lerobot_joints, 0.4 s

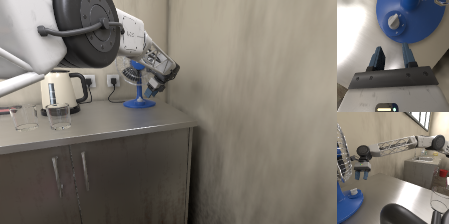R joints -52 54 12 36 39 73 -86, 698 1054 1002, -38 48 -79, 78 63 0, 44. Camera 424 142 1163, 38 89 -27, 92 -39 1
{"j1.pos": -52.1, "j2.pos": 53.6, "j3.pos": 11.6, "j4.pos": 35.8, "j5.pos": 38.6, "j6.pos": 73.1, "j7.pos": -86.3, "grip.pos": 47}

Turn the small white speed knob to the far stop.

{"j1.pos": -52.1, "j2.pos": 55.1, "j3.pos": 11.1, "j4.pos": 34.3, "j5.pos": 41.2, "j6.pos": 74.6, "j7.pos": -88.0, "grip.pos": 47}
